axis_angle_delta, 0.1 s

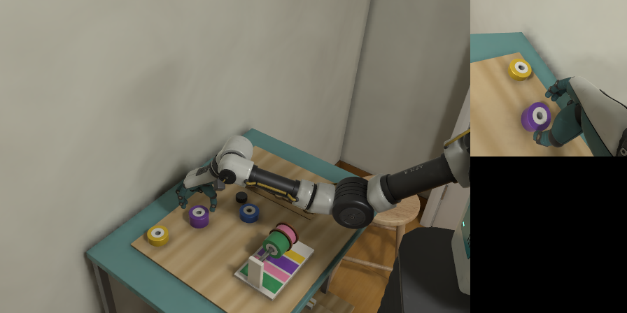R 659 -267 74, 0 1 -100, 100 -3 0, 66, tips 15 7 124, 24 87 126, 7 88 125, -10 40 66, -21 39 60. Base. Camera 367 663 1021, 16 -77 -62, -98 -21 2

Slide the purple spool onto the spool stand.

position: -0.1 0.0 -1.6; rotation: -0.99 0.17 0.01 0.4; gripper: 6.6; index: 0.0 0.0 0.0; middle: 0.0 0.0 0.0; ring: 0.0 0.0 0.0; little: 0.0 0.0 0.0
base: 0.0 0.0 0.0
